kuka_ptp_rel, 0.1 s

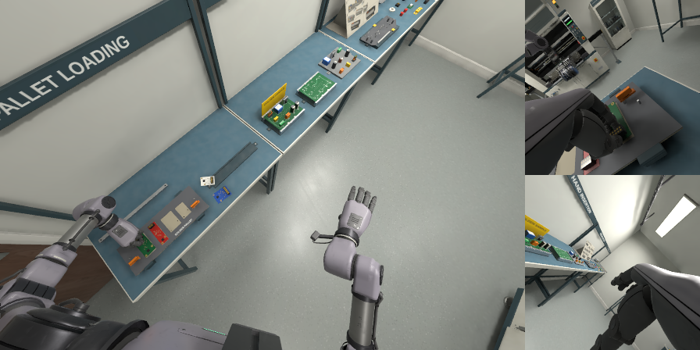R joints -25 8 135 152 45 -158, 418 -251 267, 50 -33 -80, 83 -10 56, 96, tips 15 -12 123, 26 105 124, 5 106 125, -16 106 122, -40 102 103. L joints -22 52 74 84 -88 -143, 132 549 50, -2 -1 -100, 52 86 -2, 7, tips 16 -36 124, 21 -58 126, 5 -58 125, -12 -43 55, -28 -40 51. Torso joints 676. Base. Camera 215 12 913, 35 8 -93, 22 -98 0

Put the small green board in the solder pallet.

R: PTP_REL {A1 0.00, A2 -0.05, A3 -0.01, A4 -0.01, A5 -0.03, A6 -0.03}
L: PTP_REL {A1 0.27, A2 -0.18, A3 -0.41, A4 -0.24, A5 -0.12, A6 -0.25}
L: GRIP(0.0)
